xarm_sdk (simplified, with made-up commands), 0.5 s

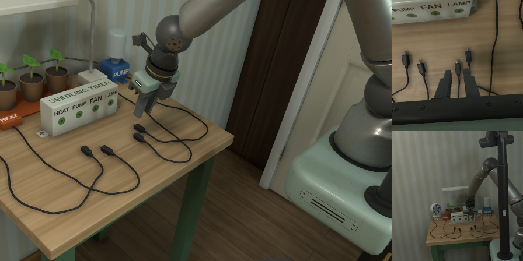R 477 315 870, 26 1 -97, 2 -100 0, 21. Camera -85 917 1390, 46 -69 -56, -74 -64 18
arm.set_servo_cartesian([477.4, 314.6, 869.6, -180.0, -14.9, 1.2])
arm.set_gripper_position(161)

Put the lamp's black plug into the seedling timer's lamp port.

arm.set_servo_cartesian([476.2, 315.3, 816.3, -180.0, -14.8, 1.3])
